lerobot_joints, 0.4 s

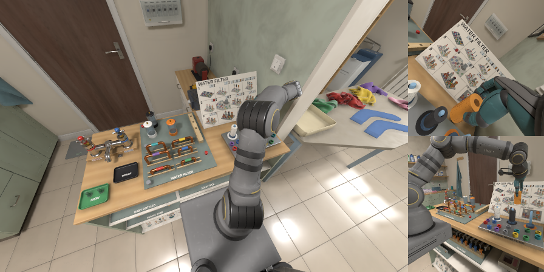R joints 20 34 -42 82 68 61 -84, 476 -334 1060, 10 1 -100, 100 1 10, 29, tips 12 17 104, 18 59 105, 3 58 105. Torso joints 576. Base. Head -19 51. Camera 12 133 1543, 60 -20 -78, -32 -95 0
{"j1.pos": 20.1, "j2.pos": 34.0, "j3.pos": -42.3, "j4.pos": 82.3, "j5.pos": 68.0, "j6.pos": 60.7, "j7.pos": -83.6, "grip.pos": 35, "thumb_x.pos": 11.9, "thumb_y.pos": 17.4, "thumb_z.pos": 104.4, "index_x.pos": 17.9, "index_y.pos": 59.1, "index_z.pos": 105.4, "middle_x.pos": 3.5, "middle_y.pos": 57.9, "middle_z.pos": 104.9, "t1.pos": 576.1, "forward.pos": 0.0, "left.pos": 0.0, "turn_left.pos": 0.0, "pan.pos": -18.9, "tilt.pos": 51.0}

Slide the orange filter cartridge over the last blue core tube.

{"j1.pos": 35.0, "j2.pos": 49.6, "j3.pos": -38.7, "j4.pos": 59.4, "j5.pos": 71.9, "j6.pos": 68.0, "j7.pos": -81.2, "grip.pos": 17, "thumb_x.pos": 12.7, "thumb_y.pos": 27.8, "thumb_z.pos": 102.2, "index_x.pos": 17.5, "index_y.pos": 52.2, "index_z.pos": 104.0, "middle_x.pos": 3.7, "middle_y.pos": 55.1, "middle_z.pos": 104.1, "t1.pos": 576.1, "forward.pos": 0.0, "left.pos": 0.0, "turn_left.pos": 0.0, "pan.pos": -18.9, "tilt.pos": 51.0}
